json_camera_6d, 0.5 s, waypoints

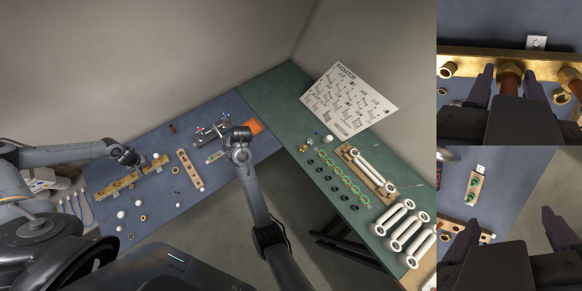R 82 38 750, 0 36 93, 93 35 -14, 94. L -426 124 880, 0 36 93, 91 -39 16, 46. Base. Head 22 69. Camera 944, 0 -36 -93
{"right": {"position": [0.082, 0.038, 0.750], "rotation": [0.374, -0.864, 0.336, 0.928, 0.348, -0.135], "gripper": 0.094}, "left": {"position": [-0.426, 0.124, 0.880], "rotation": [-0.424, -0.845, 0.325, 0.906, -0.394, 0.156], "gripper": 0.046}, "base": [0.000, 0.000, 0.000], "head": [0.382, 1.199]}

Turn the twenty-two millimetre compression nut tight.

{"right": {"position": [0.082, 0.038, 0.749], "rotation": [0.373, -0.864, 0.337, 0.928, 0.348, -0.136], "gripper": 0.094}, "left": {"position": [-0.426, 0.125, 0.880], "rotation": [-0.581, -0.758, 0.296, 0.814, -0.542, 0.211], "gripper": 0.000}, "base": [0.000, 0.000, 0.000], "head": [0.384, 1.199]}
